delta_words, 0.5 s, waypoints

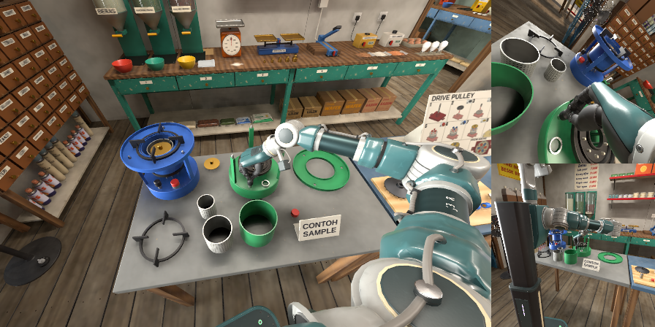R 17 528 409, -2 100 0, -100 -2 8, 0, tips 14 42 123, 23 47 124, 6 50 124, -10 40 62, -21 39 56. Base. Head -23 48. Camera 643, 0 74 67, 100 0 0

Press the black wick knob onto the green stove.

R right 2 down 14 tipright 1t502505498i499499500m500498499r500501500l500500500 B499500500
